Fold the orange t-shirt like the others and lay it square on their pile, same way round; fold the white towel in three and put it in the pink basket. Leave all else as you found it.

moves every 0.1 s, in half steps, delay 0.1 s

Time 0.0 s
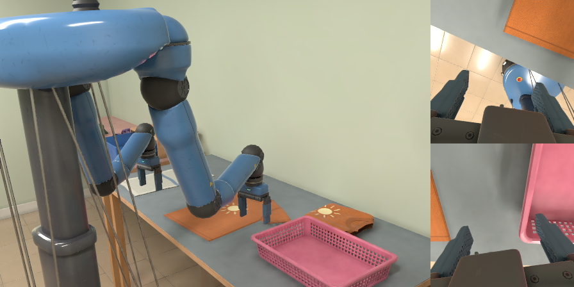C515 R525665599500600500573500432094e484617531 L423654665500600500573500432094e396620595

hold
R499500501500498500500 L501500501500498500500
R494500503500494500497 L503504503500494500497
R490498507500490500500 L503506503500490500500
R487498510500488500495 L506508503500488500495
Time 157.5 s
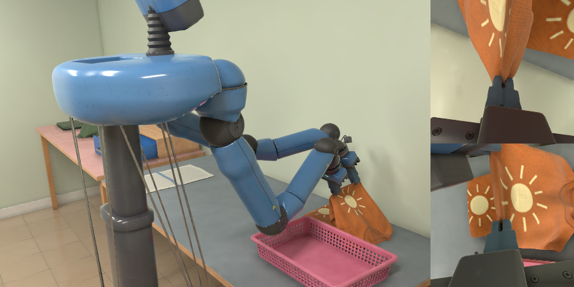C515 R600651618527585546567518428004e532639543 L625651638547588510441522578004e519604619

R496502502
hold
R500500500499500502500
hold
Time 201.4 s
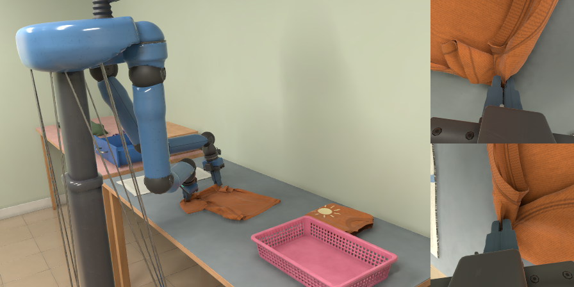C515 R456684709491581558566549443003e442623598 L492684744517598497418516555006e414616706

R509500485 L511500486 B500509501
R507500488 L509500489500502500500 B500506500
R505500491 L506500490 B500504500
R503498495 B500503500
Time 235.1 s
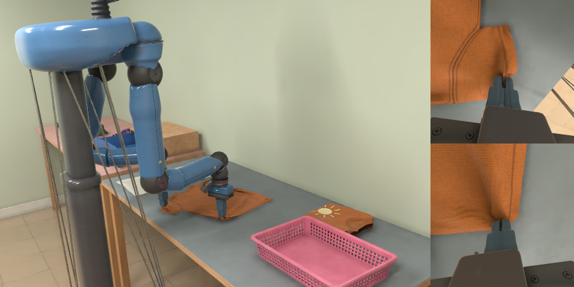C515 R494685655500600500580500440002e438623598 L431685691500600500433500425003e352617691

R496500495500508500500
hold
R500498500
hold
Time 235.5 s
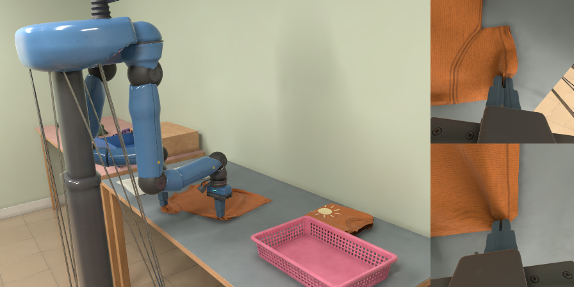C515 R494685654500600500577500436002e438622598 L431685691500600500433500425003e352617691

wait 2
R502500501500502500500 L501494503
R502498501 L504490505
R503496502 L507486507
R502494504 L510482511500502500500
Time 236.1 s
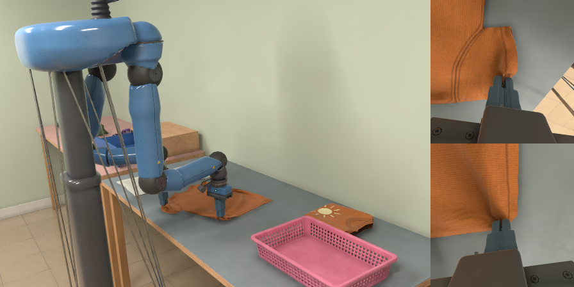C515 R494684654500600500576500436002e438623598 L431683692500600500433500425003e352618690

R504494505 L513478513
R506494506500502500500 L517476515
R507494507 L521472520
R507492507500502500500 L523470524500502500500
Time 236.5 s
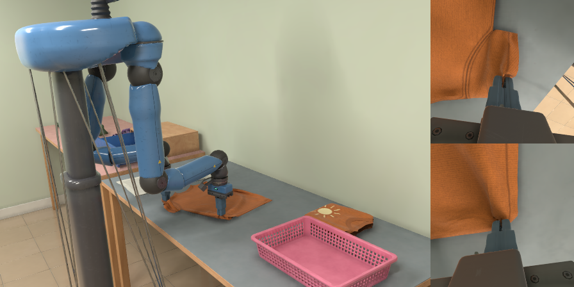C515 R495683655500600500576500435002e439623599 L434679694500600500433500426003e355618689

R509492508500502500500 L527470528
R510492511500502500500 L531470530
R512494512500502500500 L534472533
R512496512500502500500 L535476535500502500500
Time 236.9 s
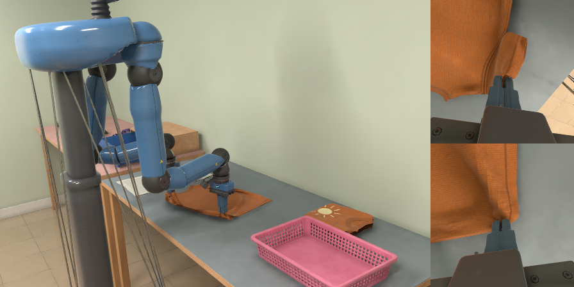C515 R497681658500600500575500434002e441623601 L441672701500600500432500427003e364621687

R512496512500502500500 L536482536
R513498513500502500500 L536488536
R513500513500502500500 L538492537
R513500513 L539496540500502500500
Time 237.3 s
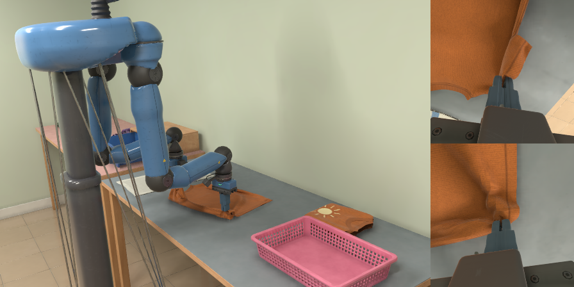C515 R499681660499600500574500433002e444622603 L448669708500600500431500427003e372622688

R513500513501502498500 L540500538
R513502513500504500500 L540504538
R513504513 L538510537
R513504513500502500500 L538514537501502498500
